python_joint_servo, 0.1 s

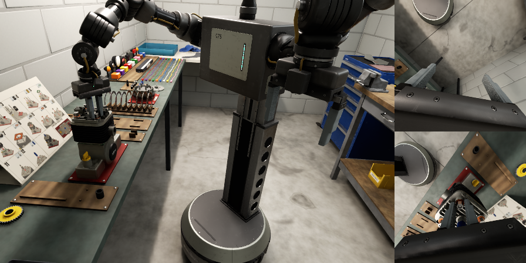R joints 112 4 -129 68 -62 34 -126, 634 -131 1062, 1 0 -100, 98 20 1, 21. L joints -20 135 20 103 -72 39 126, 440 485 1226, 0 0 -100, 0 100 0, 110. Torso joints 796. Base. Camera 866 689 1442, -57 -66 -49, -77 63 5
right.servo_j([1.960, 0.070, -2.257, 1.192, -1.084, 0.590, -2.204])
right.gripper.move(0.021)
left.servo_j([-0.345, 2.361, 0.350, 1.802, -1.254, 0.682, 2.198])
left.gripper.move(0.110)
torso.move(0.796)
base.move(0.000, 0.000, 0.000)

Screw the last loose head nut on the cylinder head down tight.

right.servo_j([1.988, 0.058, -2.324, 1.223, -1.001, 0.624, -2.490])
right.gripper.move(0.000)
